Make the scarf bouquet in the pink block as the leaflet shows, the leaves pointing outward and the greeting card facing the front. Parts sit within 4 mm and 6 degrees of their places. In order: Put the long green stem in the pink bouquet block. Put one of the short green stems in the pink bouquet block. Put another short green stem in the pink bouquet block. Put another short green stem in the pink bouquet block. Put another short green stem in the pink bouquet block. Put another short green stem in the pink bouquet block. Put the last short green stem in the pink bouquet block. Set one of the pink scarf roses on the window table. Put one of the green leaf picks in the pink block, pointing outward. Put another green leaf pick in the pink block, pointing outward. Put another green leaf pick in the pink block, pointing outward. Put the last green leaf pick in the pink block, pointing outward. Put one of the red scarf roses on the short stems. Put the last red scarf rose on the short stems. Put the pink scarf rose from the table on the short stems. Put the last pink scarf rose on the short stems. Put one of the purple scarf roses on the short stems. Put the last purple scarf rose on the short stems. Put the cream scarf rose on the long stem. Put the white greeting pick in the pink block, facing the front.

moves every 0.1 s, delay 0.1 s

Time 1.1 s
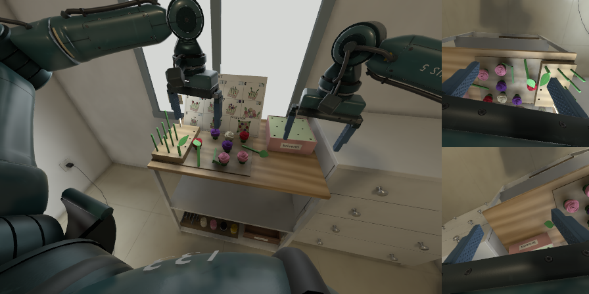C542 R559566328500600500408500538110e605523269 L485557342500600500408500538110e414515320 E523541

hold
R500498500 L500497500
R500491500e500491500 L500491500e500491500
R500483500e500482500 L500483500e500482500
R500477500e500478500 L500477500e500478500
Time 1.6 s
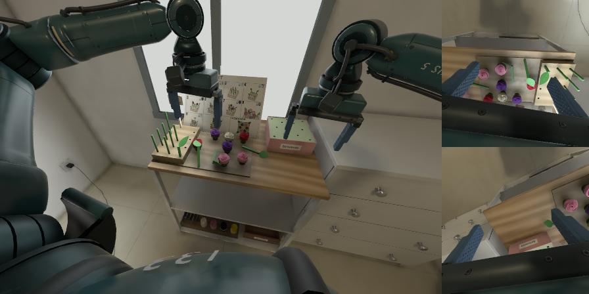C542 R559565328500600500408500538110e605523269 L485557342500600500408500538110e414514320 E523541

R500474500e499477500 L500474500e501478500
R500476500e499478500 L500476500e501479500
R500480500e500481500 L500480500e500480500
R500481500e500481500 L500481500e500480500
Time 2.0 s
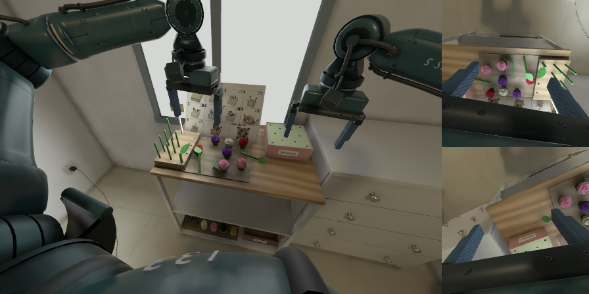C542 R559564328500600500408500538110e605522269 L485555342500600500408500538110e415514320 E523541

R500483500e501481500 L500483500e499481500
R500488500e501484500 L500488500e499483500
hold
hold
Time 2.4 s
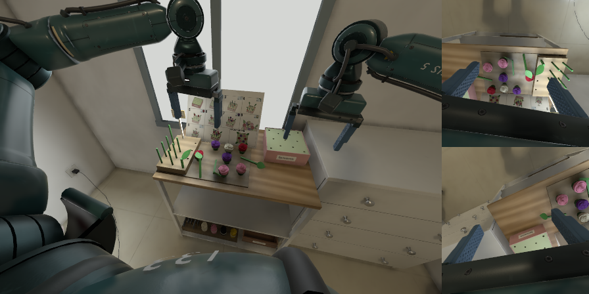C542 R559566328500600500408500538110e605523270 L485557342500600500408500538110e414514320 E523541

hold
hold
hold
B501501502
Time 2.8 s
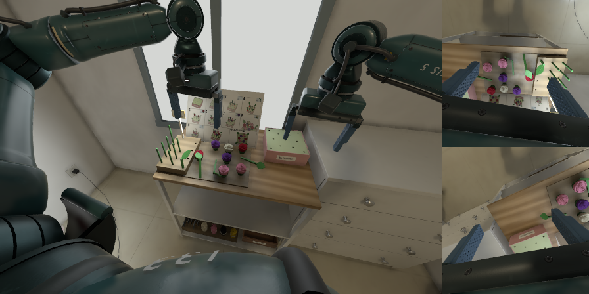C542 R559565328500600500408500538110e605523269 L485557342500600500408500538110e414514320 E523541

B505504509
B512510521
B519516534
B526522546
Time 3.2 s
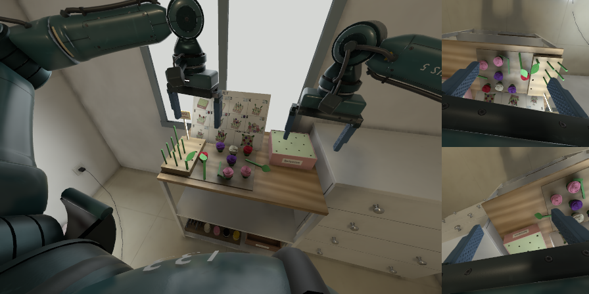C541 R559565328500600500408500538110e605523270 L485557342500600500408500538110e414514320 E523541

B531528556
B535532564
B538534569
B539536573
